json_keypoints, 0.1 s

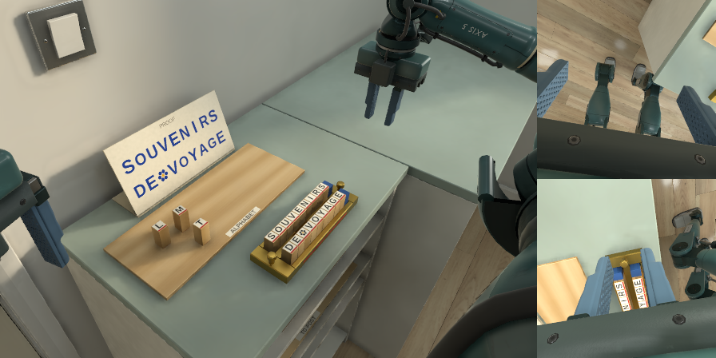R 270 -505 170, -1 1 -100, -97 25 1, 29. L 471 94 284, 0 0 -100, 0 -100 0, 110. Base. Camera 226 162 558, 27 -70 -66, -92 -39 3
{"right": {"points": [271.0, -505.9, 289.6, 293.6, -511.0, 169.4, 246.0, -498.7, 169.9]}, "left": {"points": [471.2, 94.2, 403.5, 471.2, 29.1, 283.5, 471.2, 159.1, 283.5]}, "base": [0.0, 0.0, 0.000]}

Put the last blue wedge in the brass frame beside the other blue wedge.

{"right": {"points": [270.6, -508.4, 289.5, 293.5, -513.3, 169.3, 245.8, -501.0, 169.8]}}
